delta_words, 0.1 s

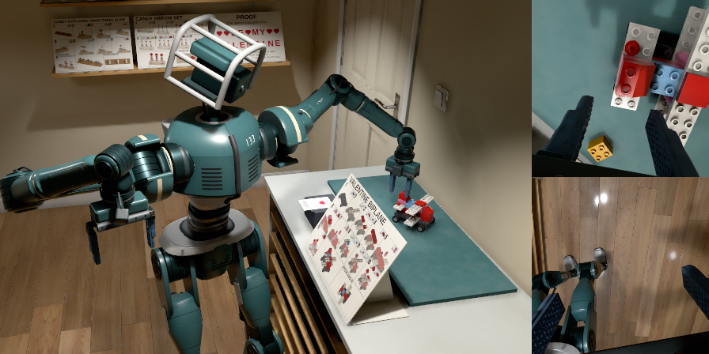R -295 720 1039, 0 100 0, -85 0 -52, 110. L 493 999 1826, 0 100 -1, 76 -1 -65, 50. Base. Camera 1136, 1 46 89, 100 -1 0

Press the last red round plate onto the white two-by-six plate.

R right 0 L left 2 up 55 near 1 tipaway 0 open 1 B500500500
